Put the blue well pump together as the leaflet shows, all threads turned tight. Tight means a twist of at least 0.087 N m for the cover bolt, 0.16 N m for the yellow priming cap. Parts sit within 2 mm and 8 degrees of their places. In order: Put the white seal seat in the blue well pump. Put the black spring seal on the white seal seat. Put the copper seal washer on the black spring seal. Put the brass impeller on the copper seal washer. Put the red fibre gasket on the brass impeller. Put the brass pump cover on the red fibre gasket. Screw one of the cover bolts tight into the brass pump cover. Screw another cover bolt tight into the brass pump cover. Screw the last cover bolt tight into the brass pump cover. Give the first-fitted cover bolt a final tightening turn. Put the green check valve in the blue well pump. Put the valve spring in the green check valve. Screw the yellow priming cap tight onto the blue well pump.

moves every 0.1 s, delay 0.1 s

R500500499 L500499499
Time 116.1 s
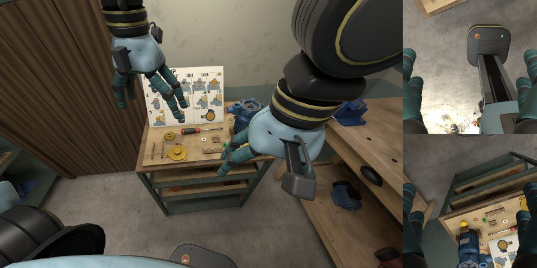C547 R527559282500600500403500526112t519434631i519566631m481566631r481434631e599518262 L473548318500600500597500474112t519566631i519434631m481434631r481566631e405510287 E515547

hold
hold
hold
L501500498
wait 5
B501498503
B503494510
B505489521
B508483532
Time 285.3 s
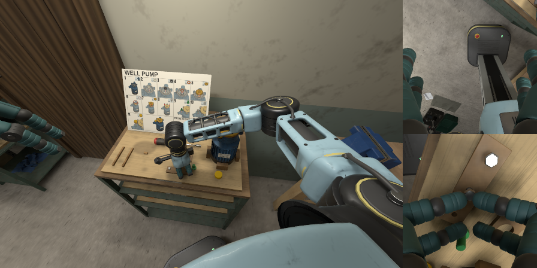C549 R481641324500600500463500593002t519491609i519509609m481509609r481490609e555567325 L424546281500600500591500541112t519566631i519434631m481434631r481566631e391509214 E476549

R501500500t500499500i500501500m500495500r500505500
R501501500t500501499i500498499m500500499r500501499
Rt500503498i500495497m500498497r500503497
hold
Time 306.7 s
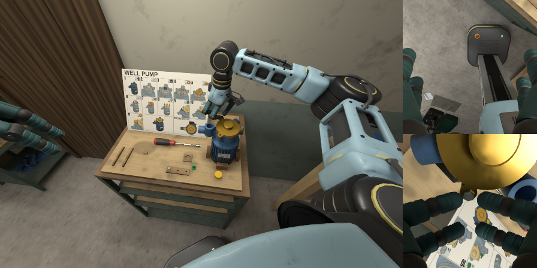C549 R517595356500600500435500424012t519486609i519514609m481513609r481487609e583551320 L424546281500600500591500541112t519566631i519434631m481434631r481566631e391509214 E476549

R497500487500426500500
R499499487500426500500
R501499487500426500500
R504499488500426500500
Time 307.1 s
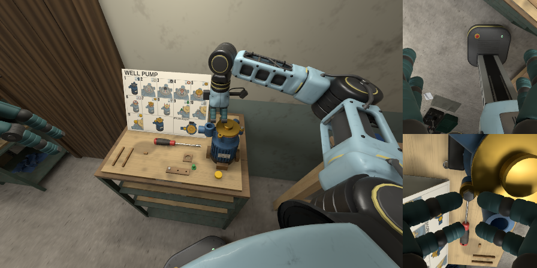C549 R516595352500600500518500402012t519486609i519514609m481513609r481487609e584551320 L424546281500600500591500541112t519566631i519434631m481434631r481566631e391509214 E476549

R506500489500430500500e507501496
R505500492500448500500e505498497
hold
hold
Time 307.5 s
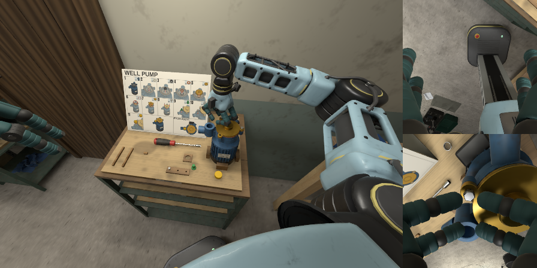C549 R517596350500600500572500431012t519486609i519514609m481513609r481487609e586551318 L424546281500600500591500541112t519566631i519434631m481434631r481566631e391509214 E476549

hold
hold
hold
Rt500505500i500495500m500495500r500505500
hold
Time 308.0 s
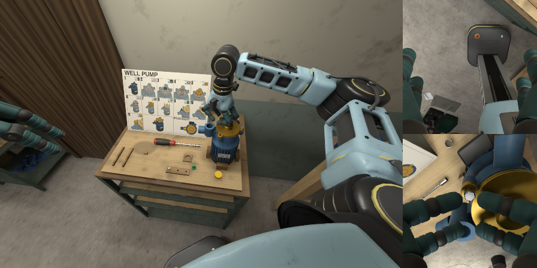C549 R517596350500600500575500433012t519486609i519514609m481513609r481487609e586551318 L424546281500600500591500541112t519566631i519434631m481434631r481566631e391509214 E476549

Rt500505500i500495500r500505500
Rt500505500i500495500m500495500r500505500
Rt500501500i500495500m500495500r500505500
Ri500499499m500500499r500500499
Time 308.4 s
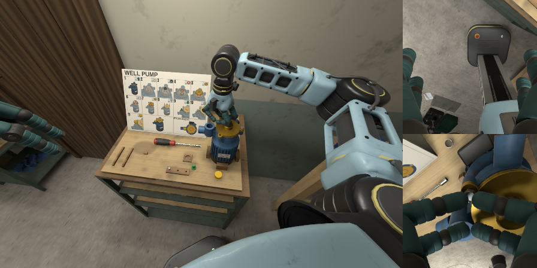C549 R517595350500600500574500433001t519492610i519509610m481507609r481493609e586550318 L424546281500600500591500541112t519566631i519434631m481434631r481566631e391509214 E476549

R500500499500503500500t500503497i500496496m500498497r500503497
R498500502500522500500
R496500505500544500500i500496497m500497498
R496500508500561500500t500504497i500495497m500497498r500503498
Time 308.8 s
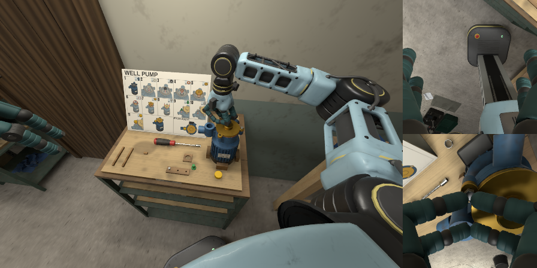C549 R517596350500600500567500426001t519491609i519509609m481507608r481494608e585551319 L424546281500600500591500541112t519566631i519434631m481434631r481566631e391509214 E476549

R497500510500570500500m500496498r500504498
R499500511500573500500t500505497i500494496r500504497e495499502
R501499511501574500500i500493496m500495497r500505497e496498502
R503499510501574500500e498498501
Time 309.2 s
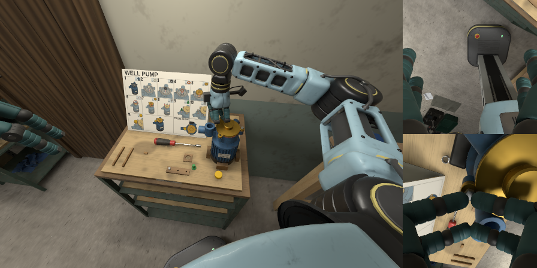C549 R516596354500600500500500400001t519491609i519509609m481506608r481494608e583551320 L424546281500600500591500541112t519566631i519434631m481434631r481566631e391509214 E476549

R506499510501574500500t500506496i500492495m500494496r500506496e500500500
R508500508500574500500e501498499
R510500507500574500500t500507495i500491493m500493495r500507495
R511500505500574500500
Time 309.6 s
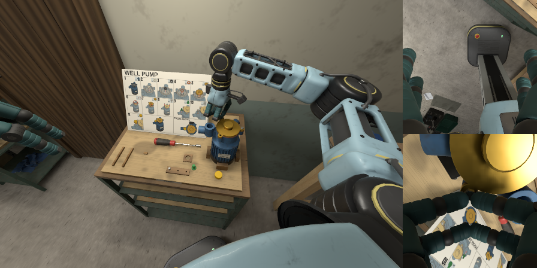C549 R517595357500600500428500430001t519491609i519509609m481506608r481495608e584550320 L424546281500600500591500541112t519566631i519434631m481434631r481566631e391510214 E476549

R512500503501574500500
R512500500501575500500
R512500498501575500500
R512500496500574500500e509500495
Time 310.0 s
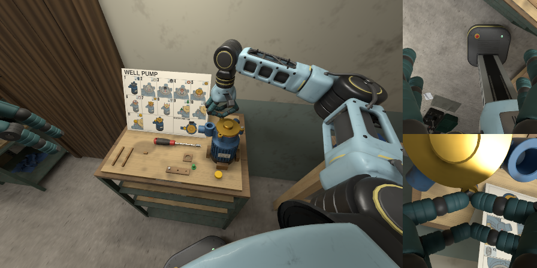C549 R520595358500600500400500493001t519492609i519509609m481506607r481495608e585550319 L424546281500600500591500541112t519566631i519434631m481434631r481566631e391509214 E476549

R511500494500574500500e510498494
R510500492500574500500
R508500490500574500500
R506500488500574500500
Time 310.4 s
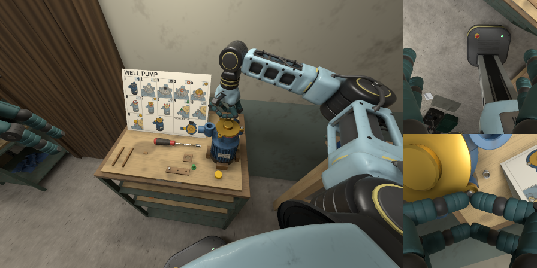C549 R524595357500600500433500574000t519492609i519508609m481506607r481495608e589550317 L424546281500600500591500541112t519566631i519434631m481434631r481566631e391509214 E476549

R504500488500571500500
R502500490500552500500
R501500494500531500500
hold
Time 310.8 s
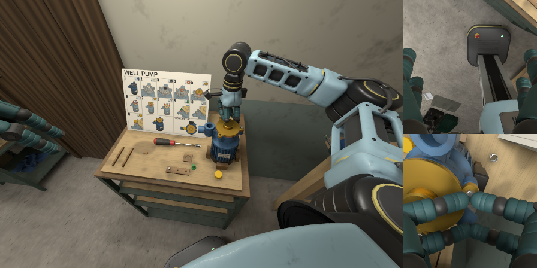C549 R525595354500600500495500600000t519492609i519509609m481506607r481495608e591551315 L424546281500600500591500541112t519566631i519434631m481434631r481566631e391509214 E476549

hold
hold
hold
R501500499500499499500t500505496i500493495m500495496r500505496
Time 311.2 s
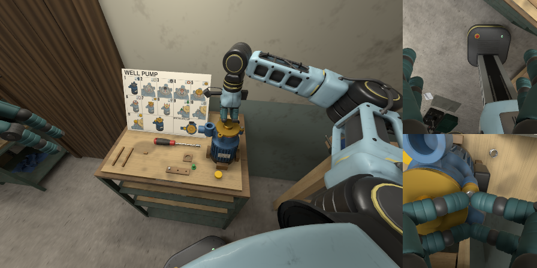C549 R525595353499600500502500600000t519492609i519509609m481506607r481495608e591551315 L424546281500600500591500541112t519566631i519434631m481434631r481566631e391509214 E476549

R501500500500494500500t500502499i500498499m500498499r500502499
R500500503500474500500t500499500i500501500m500501500r500499500e496496502
R499500506500453500500t500496500i500503500m500503500r500497500
R497500509500435500500t500494500i500506500m500505500r500495500
